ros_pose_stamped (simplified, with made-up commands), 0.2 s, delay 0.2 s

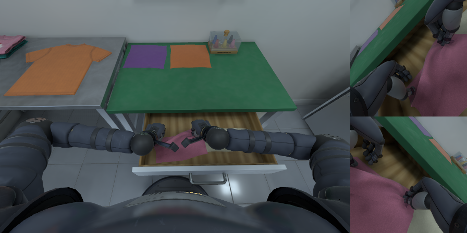R 390 -99 674, 1 1 -100, 97 23 1, 0, tips 15 45 124, 23 52 126, 2 49 125, -12 47 122, -28 49 109. L 375 69 671, 2 0 -100, -98 20 -2, 22, tips 15 -28 124, 21 -65 125, 4 -66 126, -12 -66 122, -27 -69 109. Base. Head 0 57. Camera 120 0 1265, 54 0 -84, 0 -100 0
right_pose: {position: {x: 0.3900, y: -0.0989, z: 0.6737}, orientation: {x: 0.620, y: 0.785, z: 0.006, w: 0.003}}
right_gripper: {position: 0.0000}
right_thumb: {thumb_x: 0.0145, thumb_y: 0.0451, thumb_z: 0.1242}
right_index: {index_x: 0.0229, index_y: 0.0522, index_z: 0.1263}
right_middle: {middle_x: 0.0018, middle_y: 0.0493, middle_z: 0.1247}
right_ring: {ring_x: -0.0124, ring_y: 0.0473, ring_z: 0.1220}
right_little: {little_x: -0.0276, little_y: 0.0491, little_z: 0.1094}
left_pose: {position: {x: 0.3749, y: 0.0693, z: 0.6706}, orientation: {x: -0.631, y: 0.775, z: -0.005, w: 0.007}}
left_gripper: {position: 0.0223}
left_thumb: {thumb_x: 0.0151, thumb_y: -0.0283, thumb_z: 0.1243}
left_index: {index_x: 0.0210, index_y: -0.0655, index_z: 0.1254}
left_middle: {middle_x: 0.0039, middle_y: -0.0656, middle_z: 0.1256}
left_ring: {ring_x: -0.0121, ring_y: -0.0659, ring_z: 0.1218}
left_little: {little_x: -0.0275, little_y: -0.0687, little_z: 0.1092}
base: {forward: 0.0000, left: 0.0000, turn_left: 0.000}
head: {pan: -0.002, tilt: 1.002}

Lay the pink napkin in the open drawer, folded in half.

right_pose: {position: {x: 0.3808, y: -0.1030, z: 0.6894}, orientation: {x: 0.619, y: 0.785, z: -0.002, w: 0.000}}
right_thumb: {thumb_x: 0.0205, thumb_y: 0.0849, thumb_z: 0.0996}
right_index: {index_x: 0.0175, index_y: 0.0258, index_z: 0.1125}
right_middle: {middle_x: 0.0046, middle_y: 0.0394, middle_z: 0.1190}
right_ring: {ring_x: -0.0124, ring_y: 0.0474, ring_z: 0.1220}
right_little: {little_x: -0.0271, little_y: 0.0493, little_z: 0.1093}
left_pose: {position: {x: 0.3750, y: 0.0694, z: 0.6709}, orientation: {x: -0.631, y: 0.775, z: -0.005, w: 0.008}}
left_gripper: {position: 0.0226}
left_thumb: {thumb_x: 0.0153, thumb_y: -0.0281, thumb_z: 0.1244}
left_index: {index_x: 0.0213, index_y: -0.0658, index_z: 0.1251}
left_ring: {ring_x: -0.0120, ring_y: -0.0658, ring_z: 0.1218}
left_little: {little_x: -0.0274, little_y: -0.0685, little_z: 0.1091}
